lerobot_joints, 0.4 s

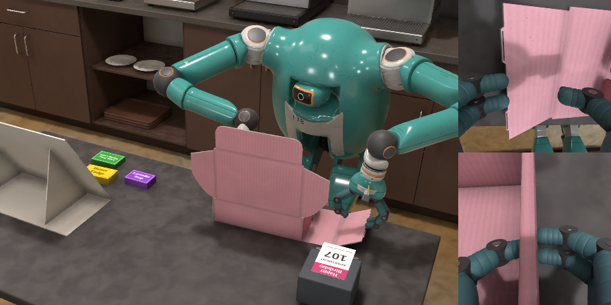R joints 84 57 -77 125 -157 78 0, 537 -108 23, 71 8 -70, 11 -99 0, 4, tips 0 -13 129, 12 8 130, -12 8 130. L joints 93 77 -73 102 -84 73 -39, 515 259 45, 2 -15 -99, 10 -98 15, 47, tips 0 31 129, 12 -32 131, -12 -33 132. Torso joints 401. Base. Camera 1756 504 910, -79 -39 -48, -45 89 1
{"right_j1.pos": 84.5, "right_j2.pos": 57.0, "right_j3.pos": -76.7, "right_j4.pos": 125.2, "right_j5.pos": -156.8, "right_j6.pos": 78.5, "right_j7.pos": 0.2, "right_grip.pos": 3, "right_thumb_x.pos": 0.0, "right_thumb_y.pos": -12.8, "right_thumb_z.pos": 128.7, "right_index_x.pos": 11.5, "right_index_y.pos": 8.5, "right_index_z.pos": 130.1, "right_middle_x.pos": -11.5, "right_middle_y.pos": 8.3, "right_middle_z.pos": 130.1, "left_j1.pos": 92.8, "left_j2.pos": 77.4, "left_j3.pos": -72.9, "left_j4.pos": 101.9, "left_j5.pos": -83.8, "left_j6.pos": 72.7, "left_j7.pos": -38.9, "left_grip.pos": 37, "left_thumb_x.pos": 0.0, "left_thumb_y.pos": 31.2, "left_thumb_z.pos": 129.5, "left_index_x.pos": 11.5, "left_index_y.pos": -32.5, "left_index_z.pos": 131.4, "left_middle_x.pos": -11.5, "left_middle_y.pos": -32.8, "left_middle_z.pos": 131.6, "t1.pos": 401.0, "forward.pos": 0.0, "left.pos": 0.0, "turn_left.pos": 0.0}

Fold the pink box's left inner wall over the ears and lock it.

{"right_j1.pos": 84.4, "right_j2.pos": 56.6, "right_j3.pos": -76.9, "right_j4.pos": 124.9, "right_j5.pos": -157.1, "right_j6.pos": 78.5, "right_j7.pos": 0.3, "right_grip.pos": 0, "right_thumb_x.pos": 0.0, "right_thumb_y.pos": -0.8, "right_thumb_z.pos": 121.7, "right_index_x.pos": 11.5, "right_index_y.pos": -2.5, "right_index_z.pos": 123.9, "right_middle_x.pos": -11.5, "right_middle_y.pos": -2.8, "right_middle_z.pos": 123.9, "left_j1.pos": 93.3, "left_j2.pos": 76.6, "left_j3.pos": -69.3, "left_j4.pos": 102.7, "left_j5.pos": -78.8, "left_j6.pos": 70.5, "left_j7.pos": -38.3, "left_grip.pos": 31, "left_thumb_x.pos": 0.0, "left_thumb_y.pos": 31.3, "left_thumb_z.pos": 129.4, "left_index_x.pos": 11.5, "left_index_y.pos": -24.7, "left_index_z.pos": 128.8, "left_middle_x.pos": -11.5, "left_middle_y.pos": -24.1, "left_middle_z.pos": 129.0, "t1.pos": 400.8, "forward.pos": 0.0, "left.pos": 0.1, "turn_left.pos": 0.0}
